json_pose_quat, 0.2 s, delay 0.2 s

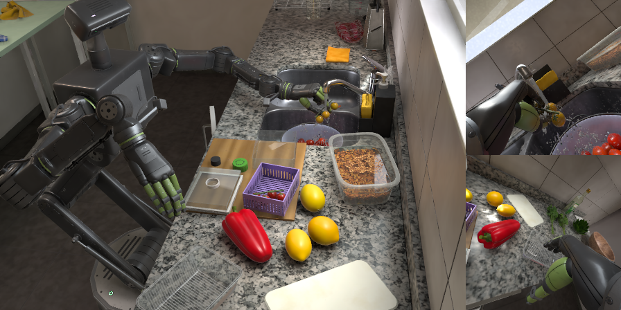R 464 -416 186, 0 0 -100, 91 -42 0, 96, tips 15 -12 123, 21 106 124, 4 106 125, -13 107 122, -28 104 102. L 666 295 35, 74 -4 -67, -67 4 -74, 5, tips 15 -31 124, 16 -58 126, 7 -44 65, -10 -42 58, -22 -41 53. Base. Camera 969 -1084 859, -36 74 -58, 92 38 -8
{"right": {"position": [0.464, -0.416, 0.186], "rotation": [0.001, -0.842, -0.539, -0.002], "gripper": 0.096, "thumb": [0.015, -0.012, 0.123], "index": [0.021, 0.106, 0.124], "middle": [0.004, 0.106, 0.125], "ring": [-0.013, 0.107, 0.122], "little": [-0.028, 0.104, 0.102]}, "left": {"position": [0.666, 0.295, 0.035], "rotation": [0.281, -0.627, 0.664, -0.294], "gripper": 0.005, "thumb": [0.015, -0.031, 0.124], "index": [0.016, -0.058, 0.126], "middle": [0.007, -0.044, 0.065], "ring": [-0.010, -0.042, 0.058], "little": [-0.022, -0.041, 0.053]}, "base": [0.000, 0.000, 0.000]}

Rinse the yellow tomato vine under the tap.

{"right": {"position": [0.463, -0.416, 0.186]}, "left": {"position": [0.674, 0.299, 0.035], "gripper": 0.000, "thumb": [0.015, -0.039, 0.123], "index": [0.017, -0.050, 0.124], "middle": [0.007, -0.045, 0.065], "ring": [-0.011, -0.042, 0.058], "little": [-0.021, -0.041, 0.052]}}
